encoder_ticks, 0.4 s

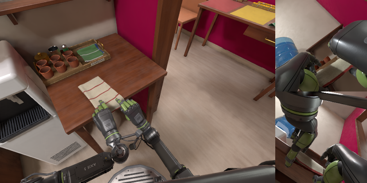R joints -3 -1 -20 75 157 -53 -161, 447 32 -5, 79 60 -8, 2 10 99, 30, tips 15 16 124, 15 78 125, 6 44 74, -10 40 66, -21 39 60. L joints 15 21 -74 102 -76 -95 92, 429 108 -5, 80 33 -50, -47 -18 -86, 43, tips 15 -7 125, 15 -87 126, 6 -44 74, -10 -40 66, -21 -39 59. Torso joints 374. Base. Head -8 52. Camera 95 -10 536, 61 -9 -79, -14 -99 0
2016,2031,1823,2899,3835,1443,214,30,15,16,124,15,78,125,6,44,74,-10,40,66,-21,39,60,2222,2287,1206,3213,1183,966,3098,43,15,-7,125,15,-87,126,6,-44,74,-10,-40,66,-21,-39,59,374,0,0,2048,1957,2640

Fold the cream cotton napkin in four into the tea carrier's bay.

2003,2037,1822,2928,3831,1457,222,16,15,28,123,15,66,124,6,43,73,-10,40,65,-21,39,58,2215,2286,1201,3230,1174,957,3082,30,15,-17,125,15,-76,126,7,-44,74,-10,-41,66,-21,-39,60,374,0,0,2048,1956,2639
